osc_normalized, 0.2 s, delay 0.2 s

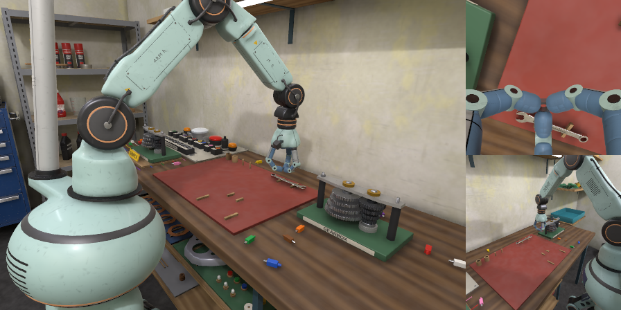R 440 -232 912, 0 0 -100, 34 94 0, 8, tips 0 -12 131, 10 6 131, -10 6 131. Base. Camera -362 -630 1246, 76 58 -30, 61 -79 1

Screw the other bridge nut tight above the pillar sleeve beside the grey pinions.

[-0.050, -0.258, 0.118, -0.002, 0.007, 0.141, 1.00, 0.000, 0.000, 0.000, 0.000, 0.000, 0.000, 0.000, 0.000, 0.000, 0.000, 0.000, 0.000]
